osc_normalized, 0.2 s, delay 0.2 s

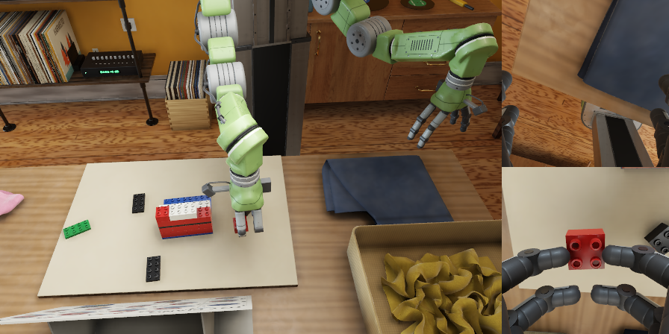R 563 -230 101, 1 1 -100, -99 10 -1, 25, tips 18 -20 131, 18 21 131, -18 12 128, -18 -12 128. L 427 327 143, 0 -1 -100, 20 -98 0, 126, tips 18 74 147, 18 -74 147, -18 -74 147, -18 74 147. Base. Camera 1099 -332 824, -69 15 -71, 23 97 -2

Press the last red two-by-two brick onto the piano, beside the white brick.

[-0.135, -0.154, 0.041, 0.000, 0.000, 0.000, 0.84, 0.000, 0.000, 0.000, 0.000, 0.000, 0.000, 0.000, 0.007, 0.002, 0.000, -0.007, 0.002, 0.000, 0.000, 0.000, 0.000, 0.000, 0.000, -1.00, 0.000, 0.000, 0.000, 0.000, 0.000, 0.000, 0.000, 0.000, 0.000, 0.000, 0.000, 0.000, 0.000, 0.000, 0.000]
